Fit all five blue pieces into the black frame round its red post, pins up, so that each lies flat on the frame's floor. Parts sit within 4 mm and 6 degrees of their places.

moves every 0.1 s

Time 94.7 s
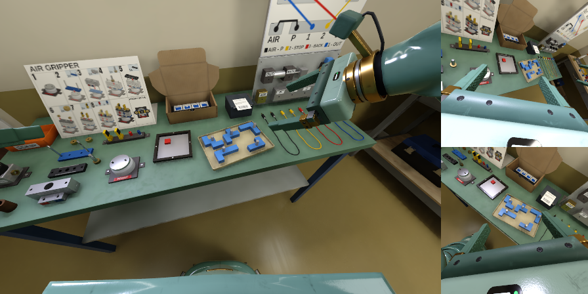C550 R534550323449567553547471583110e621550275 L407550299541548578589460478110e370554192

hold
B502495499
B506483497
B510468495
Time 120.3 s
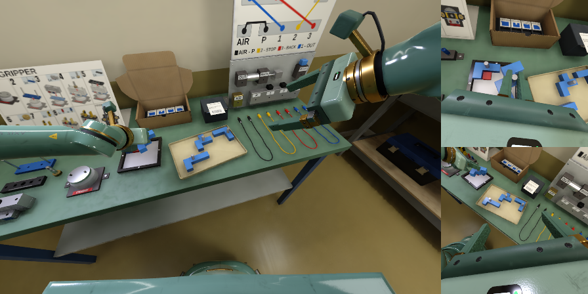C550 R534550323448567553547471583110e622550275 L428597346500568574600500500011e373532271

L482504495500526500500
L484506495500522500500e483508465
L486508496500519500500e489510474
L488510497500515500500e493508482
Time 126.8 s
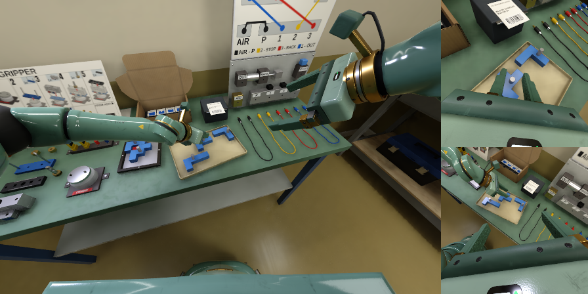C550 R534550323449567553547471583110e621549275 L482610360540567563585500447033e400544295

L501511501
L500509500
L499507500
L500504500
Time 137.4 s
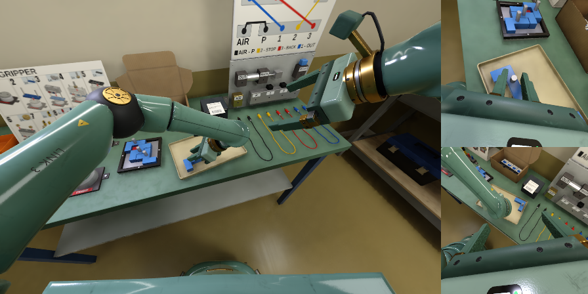C550 R534550323449567553547471583110e621550275 L471614334427568513517500599028e451541304

L500502499
L500500499501500500497
L500500499501500500497
L500500500500500500497
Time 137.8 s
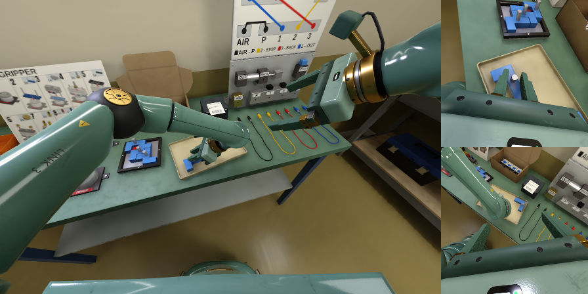C550 R534550323449567553547471583110e621550275 L471614333427567513517499599022e451541304

hold
L500499500
hold
L500499499500500500478
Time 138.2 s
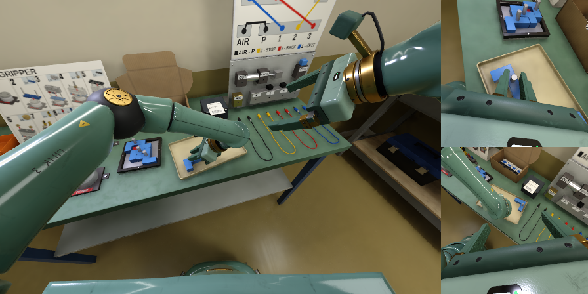C550 R534550323449567553547471583110e621550275 L471614334427567513517500599012e451542304

hold
hold
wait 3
L500490500
L499479500500501500500
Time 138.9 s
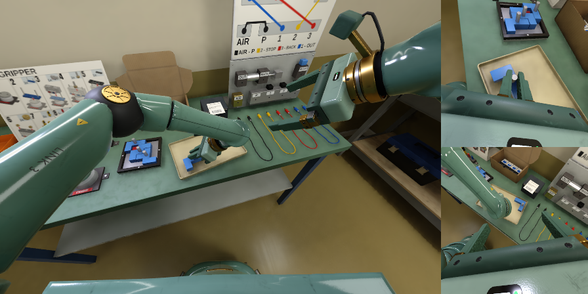C550 R534550323449567553547471583110e621550275 L471612334427568513517500598012e451540304

L494468502500506500500e485477502
L488465505500513500500
L481470510500521500500
L477481512500526501500
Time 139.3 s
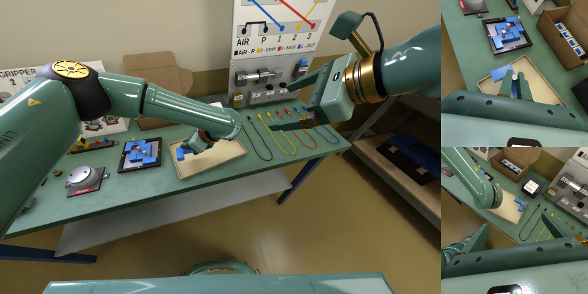C550 R534550323449567553547471583110e621550275 L465599337433568529539499592012e440531305

L475489513500528501500
L475494513500530501500
L476496513500529501500e440526488
L477498512500529501500e441528482
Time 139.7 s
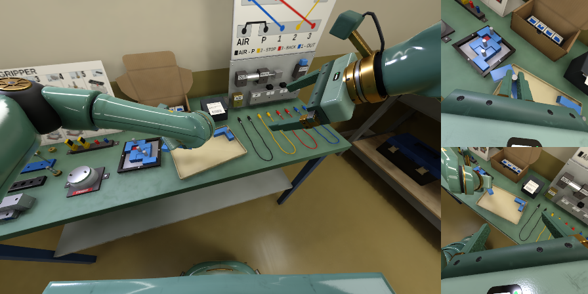C550 R534550323449567553547471583110e621550275 L455597342450568554574500567012e416537302

L477500512500529501500
L477500511501530500500
L478500510501529500500
L479500510500530500500
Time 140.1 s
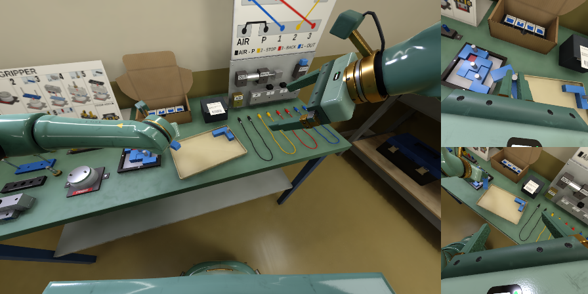C550 R534550323449567553547471583110e622550275 L446597347477567570595500531012e393544291

L479500510500530500500
L479500509500530500500
L481502508500528500500
L482504507500525499500
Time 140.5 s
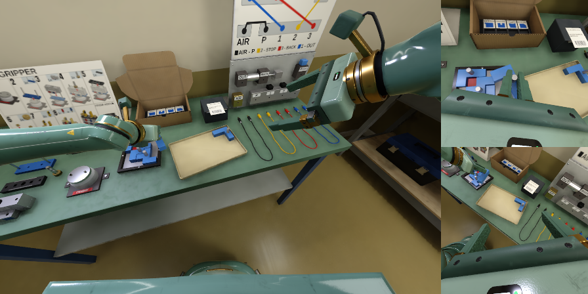C550 R534550323449567553547471583110e622550275 L437598351507567574599501490012e376543274

L484506506500522499500
L486508505500519499500
L489510504500516499500
L491513503500512500500
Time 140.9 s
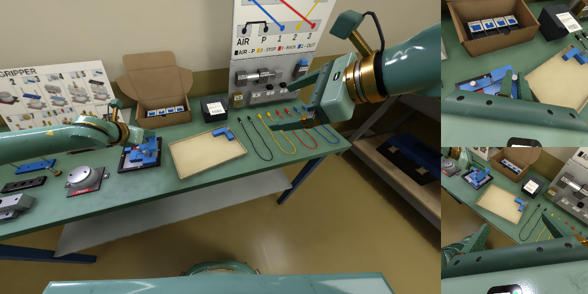C550 R534550323449567553547471583110e621550275 L432601353526567569593500464012e370542265

L495512502500507500500
L497511500499503500500
L499508499
L500505499
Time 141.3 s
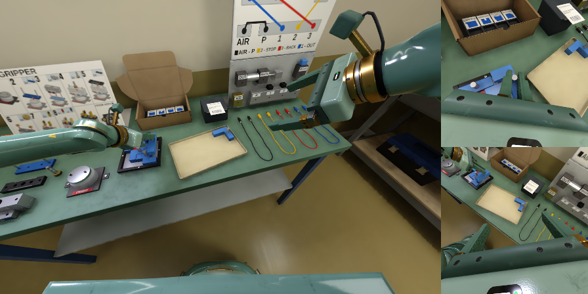C550 R534550323449567553547471583110e621550275 L431606353529568568592500460012e370543265

L500502500
hold
L500500500
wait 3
L500500499
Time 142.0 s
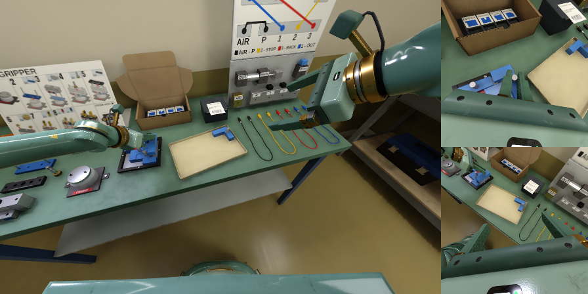C550 R534550323449567553547471583110e621550275 L431606354529568568592500460012e370543265

L500503499500501500500
L500505500
L500505500
L500505499
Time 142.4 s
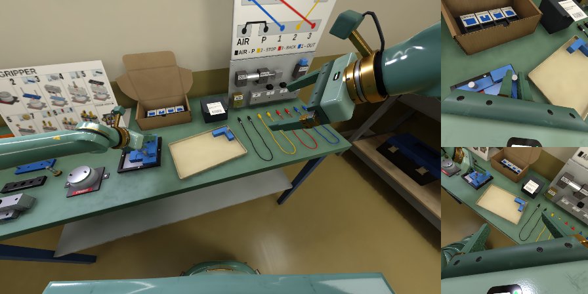C550 R534550323449567553547471583110e621550275 L431608354530568567591500460012e370544265

L500505498
L499505499
L499505499
L500505499
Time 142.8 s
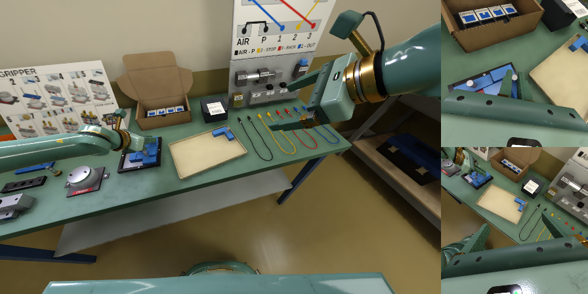C550 R534550323449567553547471583110e621550275 L430611353530568567591500460011e370545265

L500504500
L500504500
L500503500
L501502500
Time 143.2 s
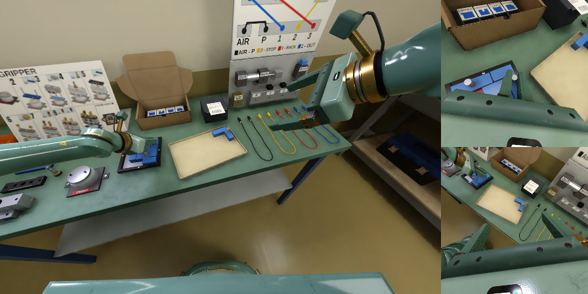C550 R534550323449567553547471583110e621550275 L430613354530568567591500460011e370546266

L501501500
L500501499
hold
hold
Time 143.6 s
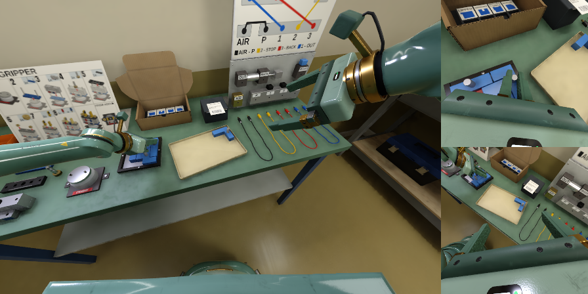C550 R534550323449567553547471583110e621550275 L430613354530568568592500460011e371546266

L500500499500500500513
hold
hold
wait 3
L501489500
